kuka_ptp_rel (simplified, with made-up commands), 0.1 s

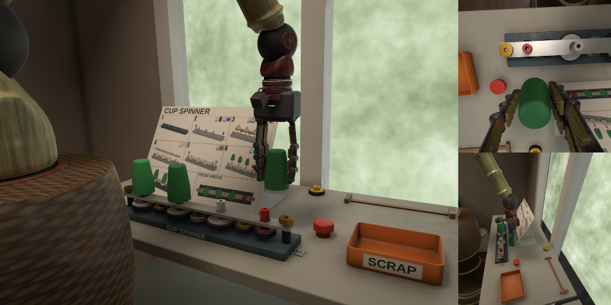R joints 43 17 30 101 1 32 -30, 404 -346 135, -1 1 -100, 22 97 1, 53. Torso joints 259. Camera -302 -488 338, 92 33 -21, 33 -94 -4

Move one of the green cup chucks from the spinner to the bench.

PTP_REL {A1 0.12, A2 2.20, A3 0.83, A4 -1.30, A5 -0.01, A6 -1.74, A7 -0.11}
GRIP(43.5)
